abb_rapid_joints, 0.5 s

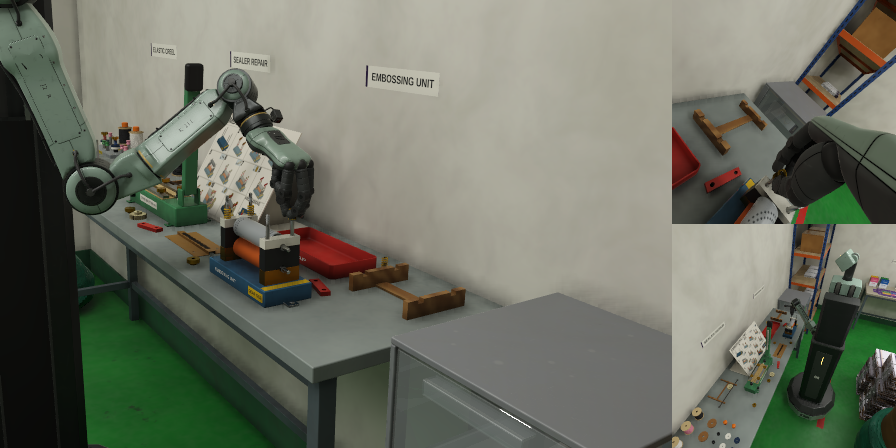R joints -70 12 118 -33 -102 39, 349 440 182, 6 1 -100, 96 27 6, 4, tips 20 43 148, 31 67 150, 8 65 150, -13 51 67. Torso joints 688. Base. Camera 1542 -279 534, -79 55 -26, 56 83 3
MoveAbsJ [-69.8,12.5,117.6,-32.7,-101.7,39.1], vmax, fine, tool0;
g_MoveTo 3.7;
Set_thumb [19.9,43.3,148.4];
Set_index [30.8,66.9,150.3];
Set_middle [8.4,65.4,149.8];
Set_ring [-13.4,50.9,67.2];
Set_torso [687.5];
Set_base [0.0,0.0,0.0];

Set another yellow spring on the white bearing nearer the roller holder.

MoveAbsJ [-69.8,11.4,116.5,-32.5,-99.9,40.3], vmax, fine, tool0;
g_MoveTo 0.0;
Set_thumb [21.4,56.7,144.1];
Set_index [28.9,58.7,147.4];
Set_middle [7.5,59.5,146.8];
Set_ring [-13.4,50.9,67.1];
